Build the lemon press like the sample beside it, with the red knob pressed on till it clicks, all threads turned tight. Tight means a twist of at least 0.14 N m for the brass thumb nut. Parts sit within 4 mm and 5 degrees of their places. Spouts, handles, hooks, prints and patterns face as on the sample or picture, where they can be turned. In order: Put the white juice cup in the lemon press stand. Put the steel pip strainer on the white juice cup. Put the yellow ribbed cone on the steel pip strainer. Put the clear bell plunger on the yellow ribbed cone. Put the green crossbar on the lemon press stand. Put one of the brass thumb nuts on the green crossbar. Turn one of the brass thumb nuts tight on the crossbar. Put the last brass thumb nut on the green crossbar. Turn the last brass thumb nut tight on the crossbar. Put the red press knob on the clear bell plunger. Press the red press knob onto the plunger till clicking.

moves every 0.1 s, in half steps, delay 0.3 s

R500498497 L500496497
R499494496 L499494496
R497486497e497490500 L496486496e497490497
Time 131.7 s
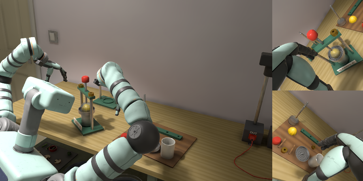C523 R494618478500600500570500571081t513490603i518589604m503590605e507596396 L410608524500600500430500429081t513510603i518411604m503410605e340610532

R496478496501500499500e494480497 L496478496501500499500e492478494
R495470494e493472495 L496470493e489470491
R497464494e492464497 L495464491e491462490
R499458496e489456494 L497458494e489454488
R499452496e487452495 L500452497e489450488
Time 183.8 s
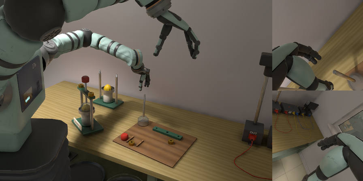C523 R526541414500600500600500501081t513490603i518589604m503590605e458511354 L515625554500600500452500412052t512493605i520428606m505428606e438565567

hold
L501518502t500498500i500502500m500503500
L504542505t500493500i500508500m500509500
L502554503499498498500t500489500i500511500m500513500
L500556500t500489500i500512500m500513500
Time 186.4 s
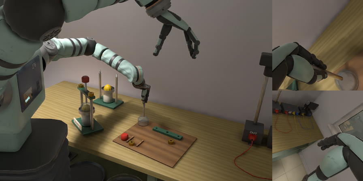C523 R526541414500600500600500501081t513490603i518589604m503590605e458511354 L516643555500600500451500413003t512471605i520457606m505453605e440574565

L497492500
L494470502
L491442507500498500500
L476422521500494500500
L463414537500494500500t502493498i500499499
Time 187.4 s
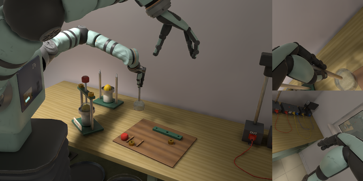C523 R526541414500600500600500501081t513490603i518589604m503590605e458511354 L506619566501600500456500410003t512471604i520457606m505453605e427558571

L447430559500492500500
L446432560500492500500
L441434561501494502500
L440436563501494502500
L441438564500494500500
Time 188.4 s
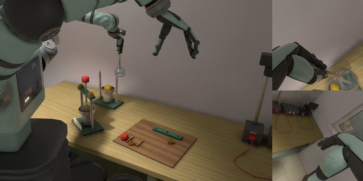C523 R526541414500600500600500501081t513490603i518589604m503590605e458511354 L477586599501600499467500406003t512470604i520457606m505453605e397533566

L446508558502492499500
L464528536503494500500
L483536514501496502500
L494522502
L496506498
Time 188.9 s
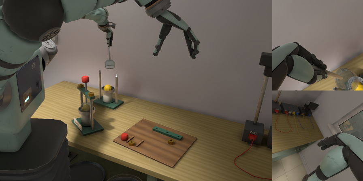C523 R526541414500600500600500501081t513490603i518589604m503590605e458512354 L461585618500600500474500403003t512470604i520457606m505453605e388529563

hold
hold
L498494497
hold
hold
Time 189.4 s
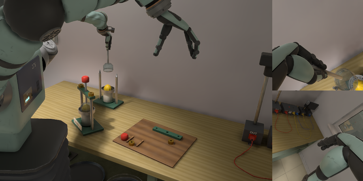C523 R526541414500600500600500501081t513490603i518589604m503590605e458512354 L461589619500600500475500403003t512470604i520457606m505453605e389530563

L500494497
hold
hold
hold
L496514498498500501500
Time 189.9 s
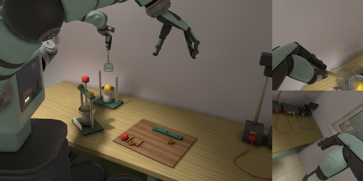C523 R526541414500600500600500501081t513490603i518589604m503590605e458512354 L461588619500600500475500403003t512470604i520457606m505453605e389530563

L496538498
L497556500500500503500
L499570498500500503500
L498576497
L498574497
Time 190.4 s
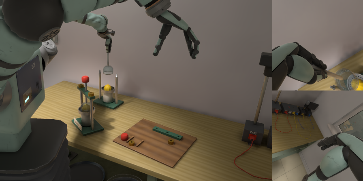C523 R526541414500600500600500501081t513490603i518589604m503590605e458512354 L461594619499600499475499403003t512470604i520457606m505453605e390530564

L498568497
L498562497
L498544497
L498526497
L496510498
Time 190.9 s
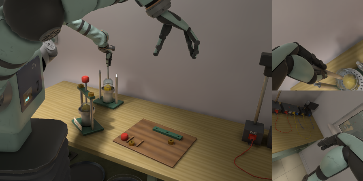C523 R526541414500600500600500501081t513490603i518589604m503590605e458512354 L461617619498600498475498403003t513470604i520457606m505453605e397536568

hold
hold
hold
hold
hold
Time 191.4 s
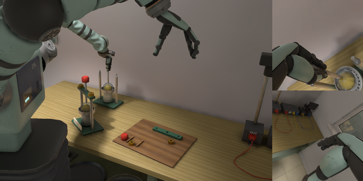C523 R526541414500600500600500501081t513490603i518589604m503590605e458512354 L461621619498600499475498403003t513470604i520457606m505453605e399537568

Lt501496499m500501500
Lt500501500i500499500m500501500
L498494497m500499500
Lt500502500i500498501m500498500
L499492498t500501500i500496501m500497500
L499488498t500502500i501494501m500497500
L498472497t500507500i500487501m500492500
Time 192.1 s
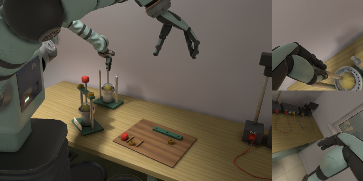C523 R526541414500600500600500501081t513490603i518589604m503590605e458512354 L461621619498600499475498403005t512473605i520457606m505452605e399537568

L498454497t501512500i500484500m500487500
L498440497t501515500i499483499m500484500
L499434496t500509499m500490500e478490492
L510446484500502500500t500504500i500494499
L526466469500506500500t500501500
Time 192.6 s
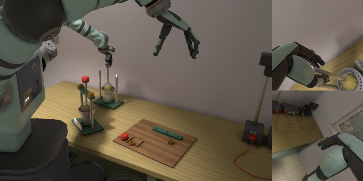C523 R526541414500600500600500501081t513490603i518589604m503590605e458512354 L461613619498600499475498403032t513483605i520440607m505439605e396534567

L547490450499508498500
L561510435499508498500
L566524428500508500500
L566532428500508500500
L564536429500508497500
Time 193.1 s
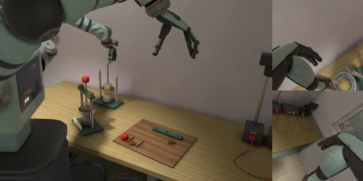C523 R526541414500600500600500501081t513490603i518589604m503590605e458512354 L470607609498600498470498405041t513488605i520434606m505434605e397535567

L563538428500508497500
L561538429500506500500
L562540431500506500500
L562542431500506497500
L561544432500508497500
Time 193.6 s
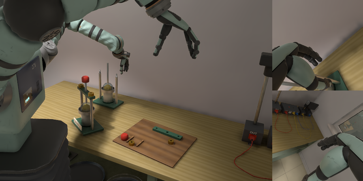C523 R526541414500600500600500501081t513490603i518589604m503590605e458512354 L489617590498600499464498407041t513488605i520434606m505434605e411546571

L561546432500508500500e574548490
L561546432500506500500
L559544433500506497500
L559546433500506497500
L559548433502506499500
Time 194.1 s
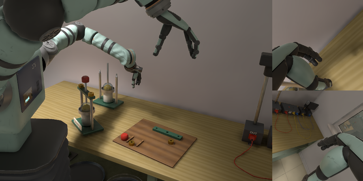C523 R526541414500600500600500501081t513490603i518589604m503590605e458511354 L507631571498600499458499409041t513488605i520434606m505434605e430559570

L558550434502506499500
L559550436499506498500
L557550437499508498500
L556552435500508497500
L556554435500506497500
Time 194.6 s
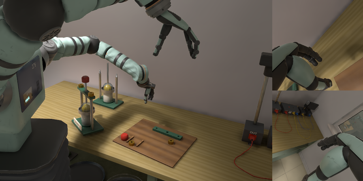C523 R526541414500600500600500501081t513490603i518589604m503590605e458511354 L524645553499600499453499412041t513488605i520434606m505434605e448574560

L554556440502508499500
L551556445502508499500
L536550459500506497500
L520538474500506497500
L507520489
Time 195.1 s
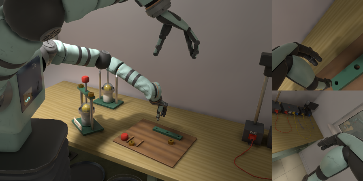C523 R526541414500600500600500501081t513490603i518589604m503590605e458511354 L540661537499600500447499415041t513488605i520434606m505434605e463588542

hold
hold
hold
hold
hold
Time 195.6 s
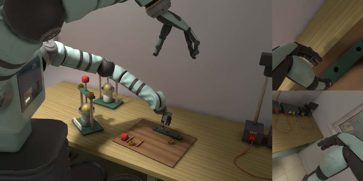C523 R526541414500600500600500501081t513490603i518589604m503590605e458511354 L543667533500600500445500417041t513488605i520434606m505434605e465592537

hold
L498496501
hold
hold
hold
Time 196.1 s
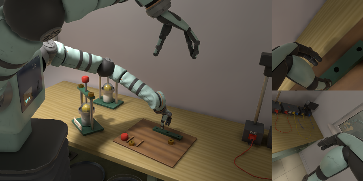C523 R526541413500600500600500501081t513490603i518589604m503590605e458511354 L543667534500600500445500417041t513488605i520434606m505434605e465592537

L492514496500502500500
L489530493
L492532496e505514483
L496528498
L497514500
hold
